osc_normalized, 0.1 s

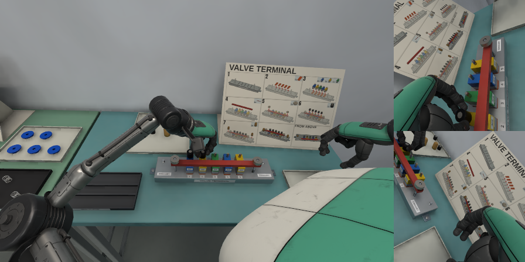R 436 -226 159, 0 0 -100, 86 50 0, 37, tips 15 21 124, 23 73 125, 6 72 125, -10 40 66, -21 39 60. L 505 120 87, 2 -1 -100, -58 82 -2, 13, tips 14 -33 123, 23 -61 125, 7 -62 125, -10 -43 56, -22 -42 51. Base. Camera 121 160 535, 73 -3 -68, -1 -100 4

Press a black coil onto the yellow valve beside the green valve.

[0.000, 0.000, 0.000, 0.000, 0.000, 0.000, 0.24, 0.000, 0.000, 0.000, 0.000, 0.000, 0.000, 0.000, 0.000, 0.000, 0.000, 0.000, 0.000, 0.000, 0.000, 0.000, 0.000, 0.000, 0.002, 0.000, 0.000, 0.000, 1.00, 0.000, 0.000, 0.000, 0.000, 0.000, 0.000, 0.000, 0.000, 0.000, 0.000, 0.000, 0.000, 0.000, 0.000, 0.000, 0.000, 0.000, 0.000]
